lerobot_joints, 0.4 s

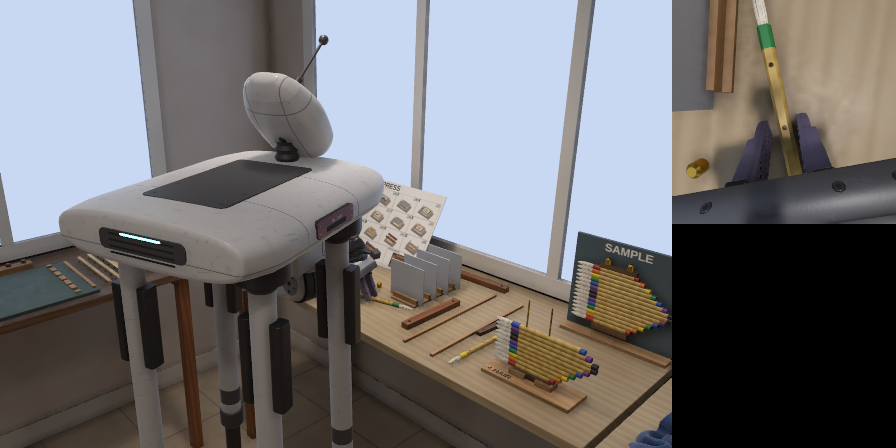R joints -70 71 83 108 88 90 56, 697 48 796, -2 -37 -93, -100 6 0, 26. Torso joints 573. Base. Camera -920 -713 1665, 83 45 -33, 48 -88 -1
{"j1.pos": -69.5, "j2.pos": 70.8, "j3.pos": 83.1, "j4.pos": 107.5, "j5.pos": 88.1, "j6.pos": 89.8, "j7.pos": 56.5, "grip.pos": 24, "t1.pos": 572.6, "forward.pos": 0.0, "left.pos": 0.0, "turn_left.pos": 0.0}

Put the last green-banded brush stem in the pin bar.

{"j1.pos": -69.6, "j2.pos": 70.8, "j3.pos": 83.1, "j4.pos": 107.6, "j5.pos": 88.1, "j6.pos": 89.8, "j7.pos": 56.5, "grip.pos": 3, "t1.pos": 572.6, "forward.pos": 0.1, "left.pos": 0.1, "turn_left.pos": 0.0}
